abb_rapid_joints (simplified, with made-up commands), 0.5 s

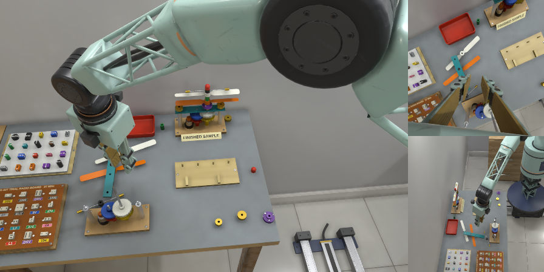R joints 61 59 67 -7 53 96, 477 -891 118, -8 -7 -99, -46 89 -2, 35. Torso joints 155. Base. Camera 600 -331 879, -37 -51 -78, -81 58 1
MoveAbsJ [61.4,59.4,66.7,-7.2,52.8,95.7], v10, fine, tool0;
g_MoveTo 34.9;
Set_torso [154.6];
Set_base [0.0,0.0,0.0];

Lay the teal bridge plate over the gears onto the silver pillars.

MoveAbsJ [60.8,64.6,57.0,-9.6,56.1,76.8], v150, fine, tool0;
Set_base [0.0,-0.1,0.0];
